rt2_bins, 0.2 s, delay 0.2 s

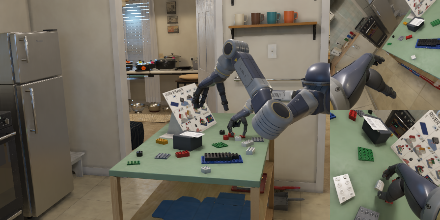R 717 -255 841, 0 0 -100, 86 50 0, 45, tips 15 16 124, 24 77 126, 6 77 125, -10 40 66, -21 39 59. L 413 378 1136, 0 0 -100, -100 0 0, 96, tips 15 12 123, 21 -106 124, 4 -106 125, -13 -107 122, -28 -104 102. Base. Camera -447 1527 1426, 68 -71 -20, -73 -69 -5

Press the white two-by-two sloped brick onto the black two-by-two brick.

0 128 128 124 128 128 128 171 128 132 128 128 125 128 128 125 128 128 128 128 128 128 128 128 128 128 128 128 128 0 128 128 128 128 128 128 128 128 128 128 128 128 128 128 128 128 128 128
